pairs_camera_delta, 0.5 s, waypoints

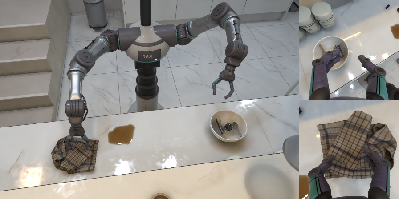R -283 187 896, -8 90 42, -100 -8 -2, 54, tips 0 -33 96, 8 32 97, -8 32 97. L 274 -20 876, -27 93 24, -91 -32 25, 34, tips 0 23 96, 8 -22 96, -8 -22 96. Camera 863, 0 -62 -78

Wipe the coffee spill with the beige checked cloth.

R: position x=+1 y=+19 z=+20 rotation rx=-0.1 ry=+0.0 rz=+0.0 grip=+1 thumb thumb_x=+0 thumb_y=+0 thumb_z=+1 index index_x=+0 index_y=+0 index_z=+0 middle middle_x=+0 middle_y=+0 middle_z=+0 | L: position x=+0 y=+0 z=+0 thumb thumb_x=+0 thumb_y=+0 thumb_z=+0 index index_x=+0 index_y=+0 index_z=+0 middle middle_x=+0 middle_y=+0 middle_z=+0
